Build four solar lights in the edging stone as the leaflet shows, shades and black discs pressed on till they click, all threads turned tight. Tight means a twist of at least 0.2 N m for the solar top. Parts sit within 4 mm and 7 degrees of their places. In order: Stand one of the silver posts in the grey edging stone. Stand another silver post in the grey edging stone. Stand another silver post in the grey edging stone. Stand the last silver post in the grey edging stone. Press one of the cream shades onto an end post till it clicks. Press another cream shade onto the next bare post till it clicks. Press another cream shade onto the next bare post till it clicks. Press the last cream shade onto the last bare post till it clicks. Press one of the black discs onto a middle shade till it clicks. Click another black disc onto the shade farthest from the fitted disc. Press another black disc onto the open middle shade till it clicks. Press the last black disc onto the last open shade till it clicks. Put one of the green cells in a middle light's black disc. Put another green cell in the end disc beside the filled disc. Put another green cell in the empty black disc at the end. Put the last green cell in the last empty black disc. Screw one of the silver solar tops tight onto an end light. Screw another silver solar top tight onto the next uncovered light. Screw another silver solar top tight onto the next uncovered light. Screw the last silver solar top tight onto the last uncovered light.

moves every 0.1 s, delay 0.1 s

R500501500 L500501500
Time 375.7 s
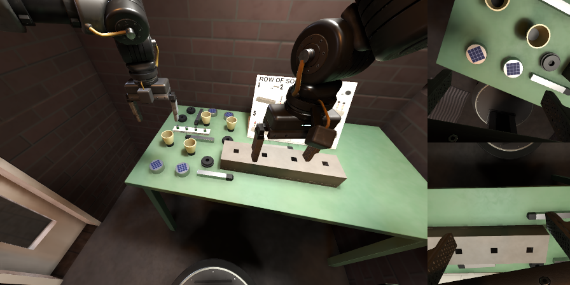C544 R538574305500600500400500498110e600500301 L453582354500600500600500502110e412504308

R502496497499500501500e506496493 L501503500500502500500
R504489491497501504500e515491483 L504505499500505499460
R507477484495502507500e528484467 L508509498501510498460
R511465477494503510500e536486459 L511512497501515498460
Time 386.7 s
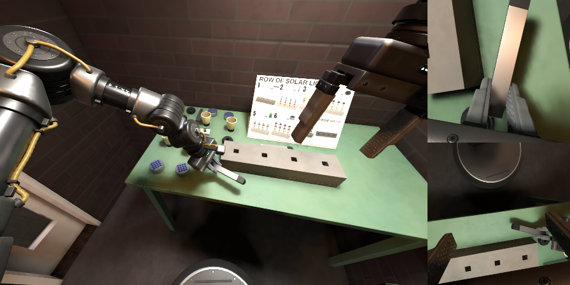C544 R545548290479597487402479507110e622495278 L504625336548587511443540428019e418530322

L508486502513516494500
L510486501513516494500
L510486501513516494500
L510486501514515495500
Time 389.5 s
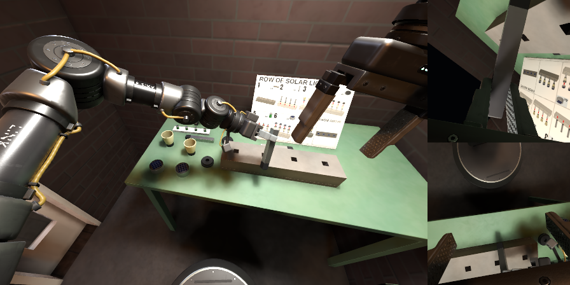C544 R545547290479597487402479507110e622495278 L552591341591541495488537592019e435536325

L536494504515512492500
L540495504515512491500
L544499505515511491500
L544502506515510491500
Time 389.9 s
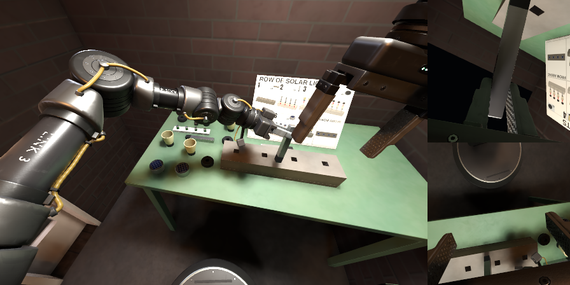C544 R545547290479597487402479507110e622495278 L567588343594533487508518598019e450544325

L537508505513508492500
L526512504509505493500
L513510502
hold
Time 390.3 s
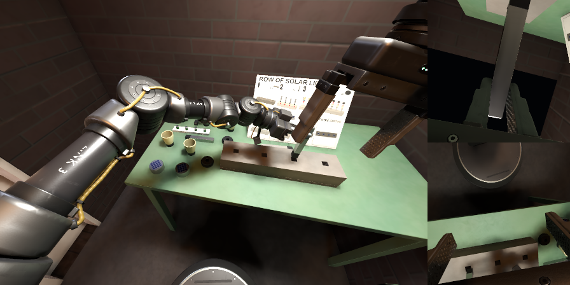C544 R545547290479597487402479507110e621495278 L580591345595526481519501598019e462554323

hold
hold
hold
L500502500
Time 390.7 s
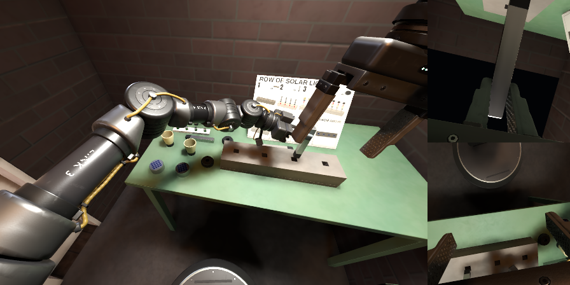C544 R545547290479597487402479507110e622495278 L581591345595525482519501598019e462554323

L500504500
L500506499
L500507499
L500508499501500500500
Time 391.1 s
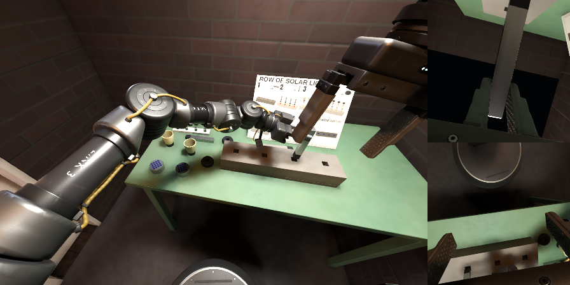C544 R545547290479597487402479507110e622495278 L581593345595525482519501598019e462555323

L500508500
L500507500
L500507500
L500507499
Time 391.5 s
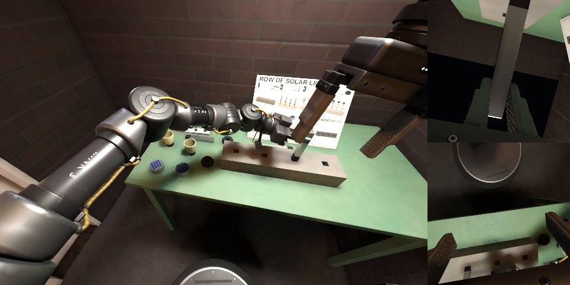C544 R545547290479597487402479507110e622495278 L581596345595525482519500598019e463557323

L499507499
L499506500
hold
L500502500
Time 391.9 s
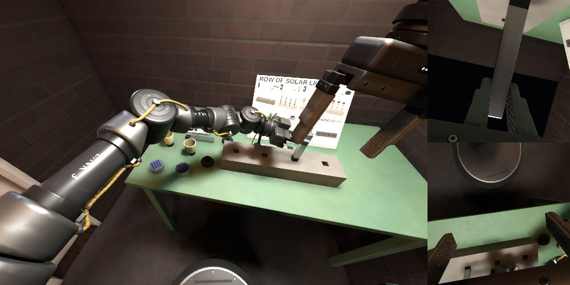C544 R545547290479597487402479507110e622495278 L581598345595525482519500598019e463559323

hold
hold
L500508500
L500516500
L500520500
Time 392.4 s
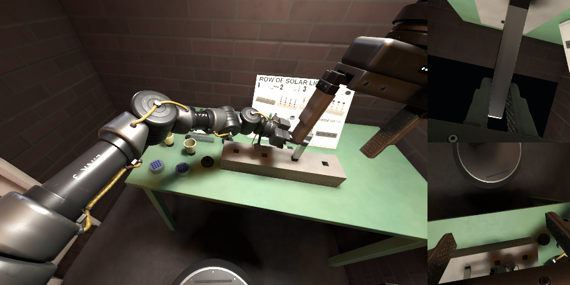C544 R545547290479597487402479507110e622495278 L581601345595526482519500598019e463561323

L500518500
L500515500
L500513499
L500511500
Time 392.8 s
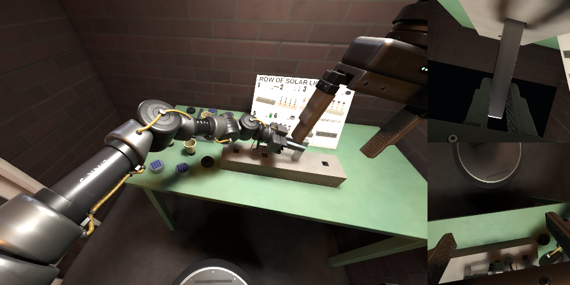C544 R545547290479597487402479507110e622495278 L581607345595525482519500598019e464565322

L500509500
L500506500
hold
hold
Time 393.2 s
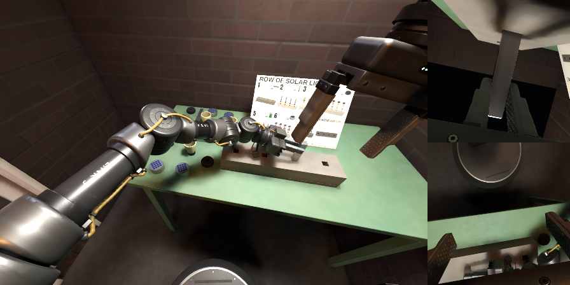C544 R545547290479597487402479507110e622495278 L581608345595525482519500598019e465567322

L501502500499500500516
L500501500
hold
hold
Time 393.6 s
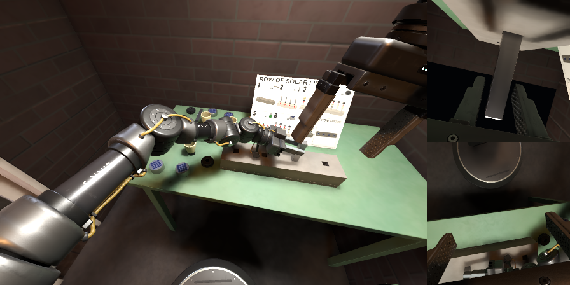C544 R545547290479597487402479507110e622495278 L581608345595525482519501598035e464567322

L500500500
hold
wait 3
R502497493501499501500 L490498502
R504493485502497501500 L477496503500500501500
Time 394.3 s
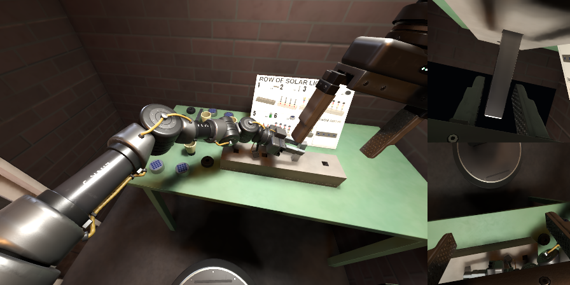C544 R545547290479597487402479507110e622495277 L581608345595525482519501598035e464567322

R508487476504495501500 L460496502499498507500
R511483471505494500500 L448499496497497514500
R511483473504495499500 L442503489497495518500
R509488480502496498500 L442508481497494519500
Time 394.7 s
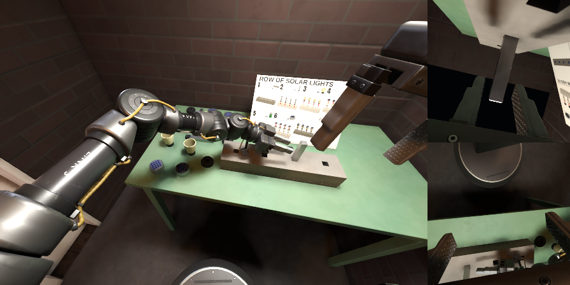C544 R549542280478597491402478499110e627495269 L564607345592536484515505599035e447551326

R505494490 L442510478498492519500e458455498
R502498497 L441511478499491518500e460461495
L440510477500490518500
R500501500500500500500 L443509478500490517500e467466490
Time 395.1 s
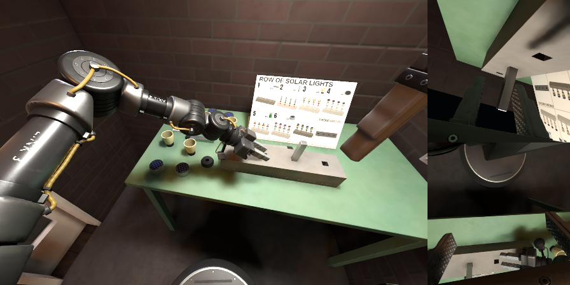C544 R551539276480598491402479496110e627494266 L541611336582557494501509600035e431535325

L454506482501491513500e472479492
L466505487501494510500e480487494
L481503493500497506500e491491496
Le498494498
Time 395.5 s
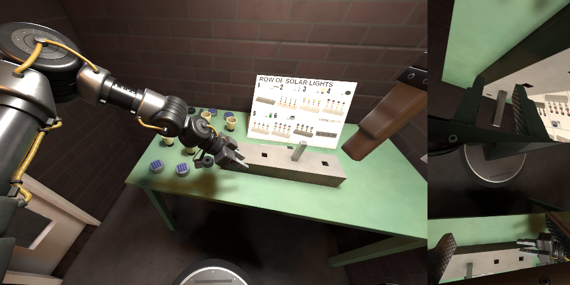C544 R551539276480598492402479496110e627494266 L524612330571570503489507599035e423528322

hold
L501501500500500500500
hold
hold
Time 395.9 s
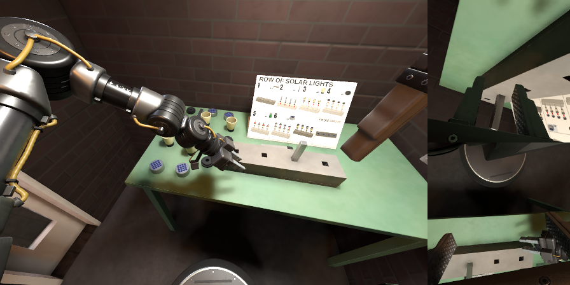C544 R551539277480598492402479496110e627494267 L524613330571570503488507599035e423528322

R499499500 L500499500
R500494500e499492497 L500494500e500492499
R500486499e500484497 L500486500e500484499
R500478499e500477498 L500478500e500476499
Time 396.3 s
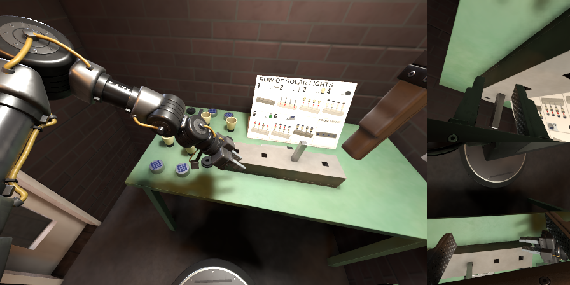C544 R551538276480598491402479496110e627493266 L524612330571570503488507599035e423527322

R500473499e498473498 L500473500e499473499
R500474500e498474498 L500473500e499473499
R499477500e499476499 L499477500e499475499
R499479500e499477500 L499479500e500477500
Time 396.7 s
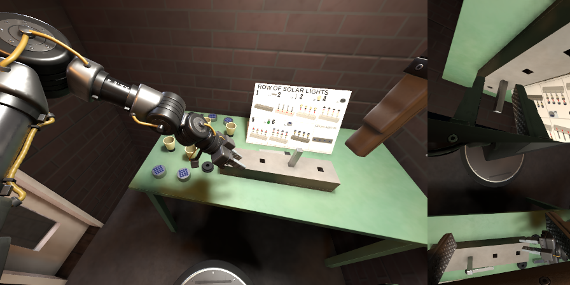C544 R551537276480598492402479496110e627493265 L524611330571570503488507599035e422526322

R500479500e500477500 L500480500e500478500
R500478500e500477500 L500478500e500477500
R500479499e500477500 L500479500e500477500
R500480500e500477500 L500479500e500477500
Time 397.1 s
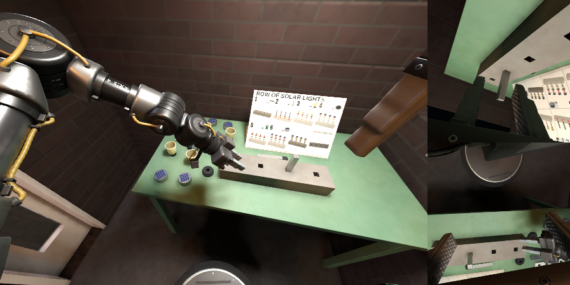C544 R551537276480598492402479496110e626493265 L524611330571570503488507599035e422526322

R500484500e502480502 L500484500e501481501
R500490500e502486502 L500491500e501487501
L500498500e501495501
R500501500
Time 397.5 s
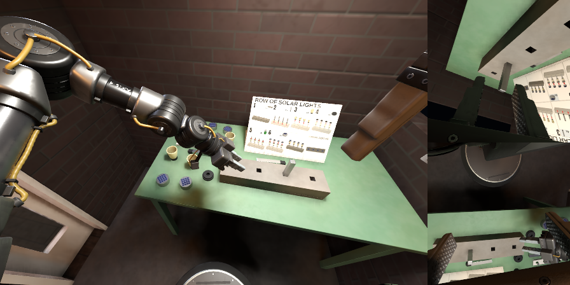C544 R551539276480598492402479496110e627494266 L524613330571570503488507599035e423528322

hold
hold
hold
B501500499
B508500491
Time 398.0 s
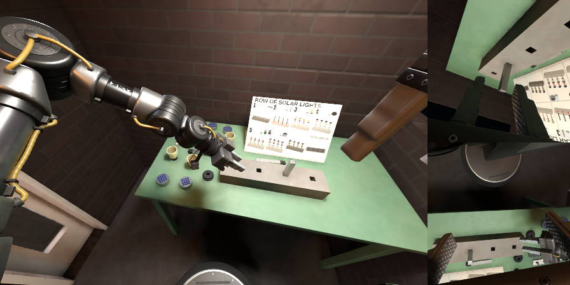C544 R551539276480598492402479496110e627494266 L524613330571570503488507599035e423528322

B521500478
B536499462
L502503504 B548498449
B557497439
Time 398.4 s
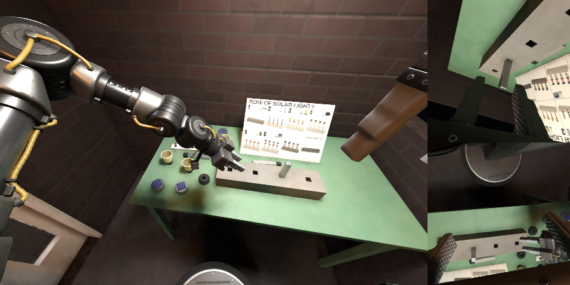C544 R551539277480598492402480496110e629494267 L524612330571570504488507599035e426528328

R503502503 B562496435
B566496430
B564496433
L501501500 B559497438
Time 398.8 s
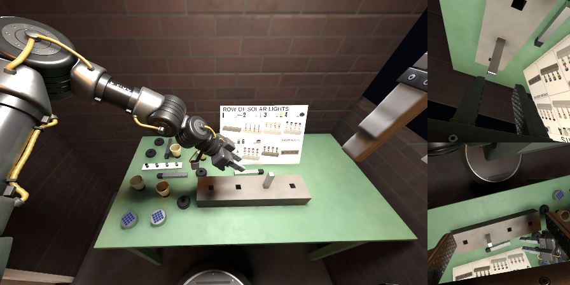C544 R551539276480598492402479496110e627494265 L524613330571570503488507599035e423528322

B552497445
B541498457
B528499472
L499499496 B513499488
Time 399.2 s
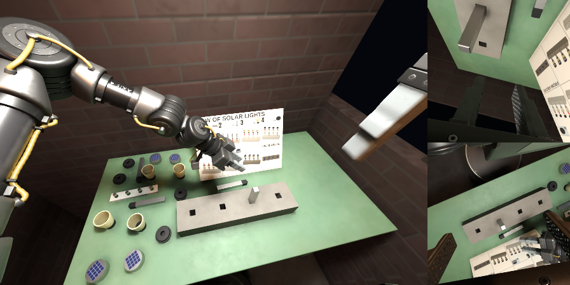C545 R551539276480597491402479496110e627494265 L524613329571570503488508599035e423528323

R497500496 L497499497
hold
hold
hold
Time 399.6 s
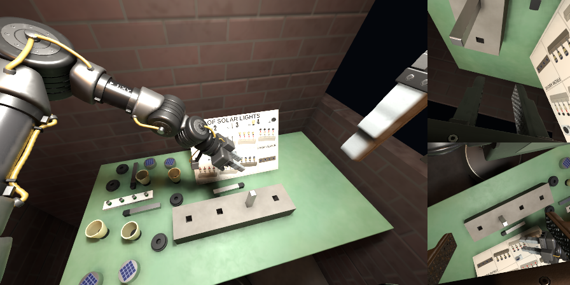C544 R551539277480598492402479496110e628494267 L524612330571570503488507599035e423528323

hold
L491508500500500503500 B500500500
L480515497500499507504
L465525494499498512500e490502499
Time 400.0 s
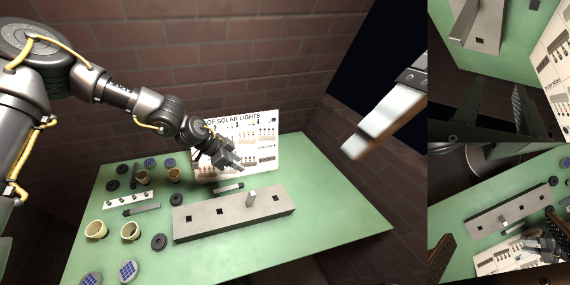C544 R551539276480598492402479496110e627494266 L520615330568573503488507599035e422527322

L455531494499497516500e487504499
L447535493498497518500e483506499
L444533493498498519500e486504499
L442530491498498519500e485507499
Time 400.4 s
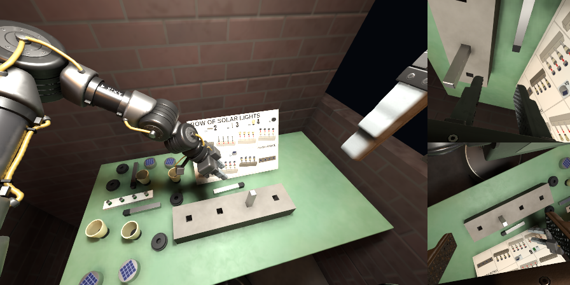C544 R551539276480598492402479496110e627493266 L504626327553585504483506598039e416530322

L441528490498498520500e488505499
L440527490498498520500e488508499
L441524491497498520500e490506499
L440522490497498520500e489510500
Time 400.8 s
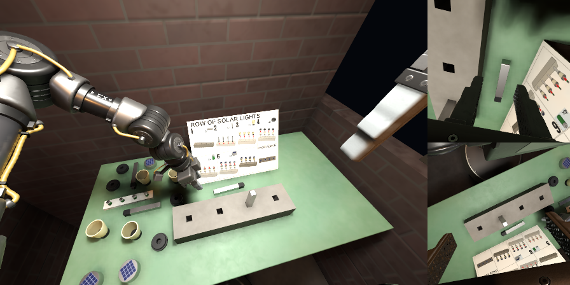C544 R551539276480598492402479496110e627494266 L478637323526597502479503598039e410533321

L438521489497498520500e491509500
L438519489497498520500e490513500
L438518489496499521500e489518500
L440517489496500520500e492520501
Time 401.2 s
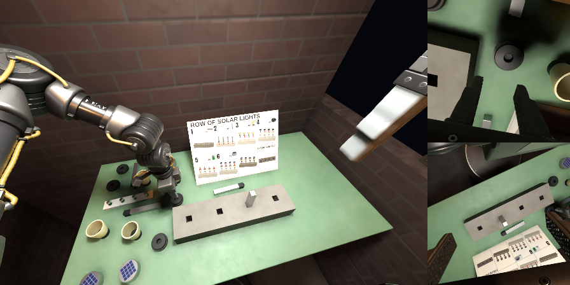C544 R551539276480598492402479496110e627494266 L456644320502600499476502597039e405539321

L442517489496500520500e497515502
L454517491497500516500
L469517493498500512500
L485510497499500507500
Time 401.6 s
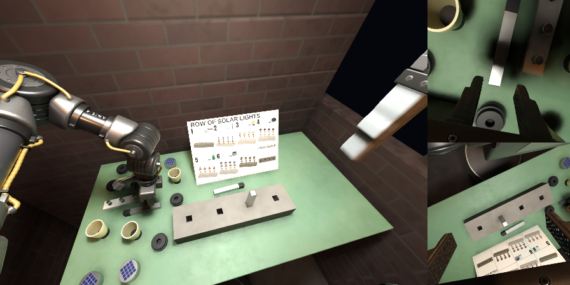C544 R551539276480598492402479496110e627494266 L436650316479598494476501597039e404544322

L495505499
hold
hold
L497509498
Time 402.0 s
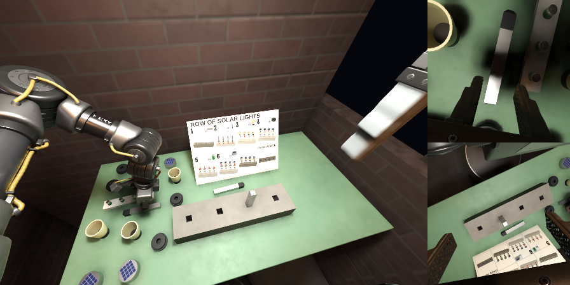C544 R551539276480598492402479496110e627494266 L433652315475597493476500597039e405545322

L494517496
L491525495
L491527496501500500500e493526499
L492526498e490528498
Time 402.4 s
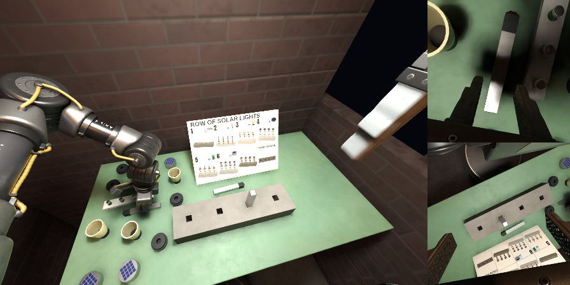C544 R551539276480598492402479496110e627494266 L431659314475597493476500597039e403553322

L495522499e492525497
L496516499
L497513499500500500461
L498508499
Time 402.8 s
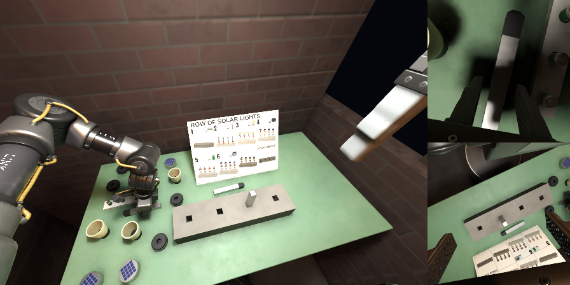C544 R551540276480598492402479496110e627494266 L428668313475597494476500597039e401561322

L500504500
hold
hold
hold
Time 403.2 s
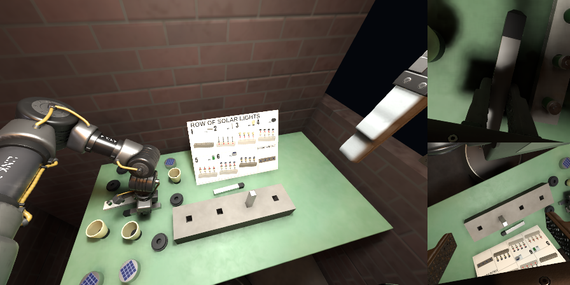C544 R551540276480598492402479496110e627494266 L428668313475597494476500597019e401562322

hold
L501492500501500499500
L502483501501500497500
L508472505502500491500
L515467509503500485500
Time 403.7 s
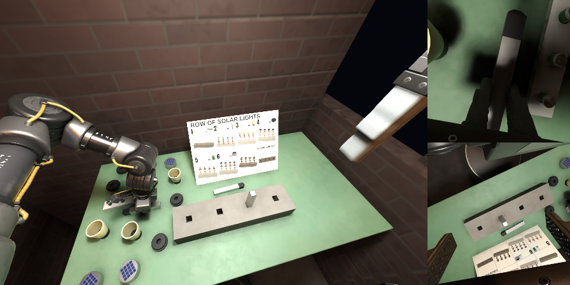C544 R551540276480598492402479496110e627494266 L430660315482598496476500597019e397557320

L522465512504500482500
L527467513504501481500
L531470512504501480500
L533472512505500480500e476488483
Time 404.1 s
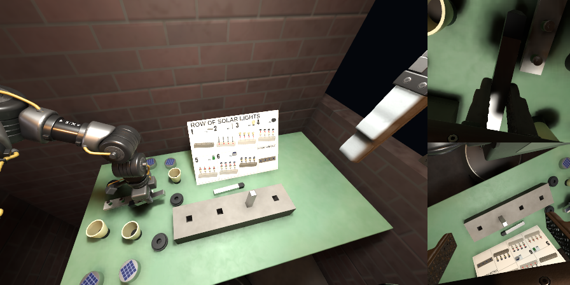C544 R551539276480598492402479496110e628494266 L440649319505600501477500597019e384549313

L534475509505500480500
L536476507505500480500
L537477504504500481500
L538479503504500481500
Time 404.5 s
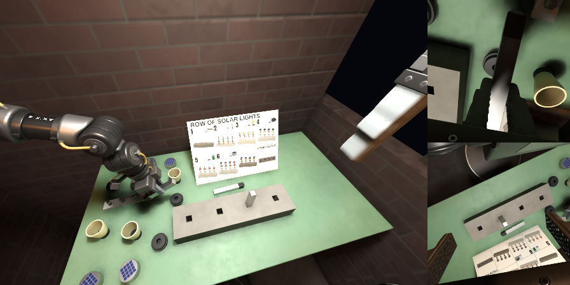C544 R551539276480598492402479496110e628494266 L456637322534594508477500597019e377548308

L539481500504500480500
L539482498505500480500
L539483495505500480500e490518493
L539484493505500480500e493519495
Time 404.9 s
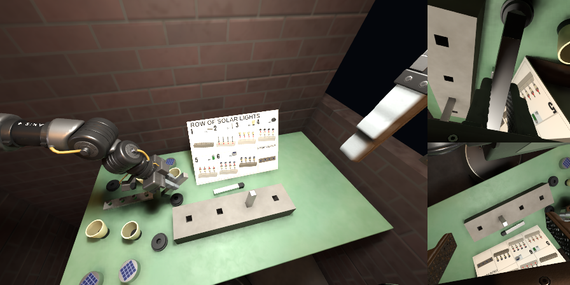C544 R551539276480598492402479496110e627494266 L471629321558581514477500597019e373553305

L539486491504500480500
L539488489504500480500
L539491486505501480500
L539493484505501480500
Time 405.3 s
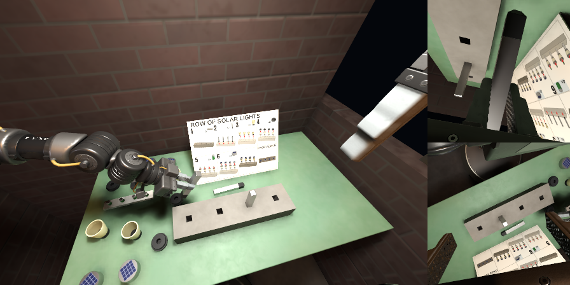C544 R551539276480598492402479496110e627494266 L487624316577562518478500597019e372565304

L538495482505500480500
L537497480504500480500
L535502479504500480500e510559488
L532506479504500481500
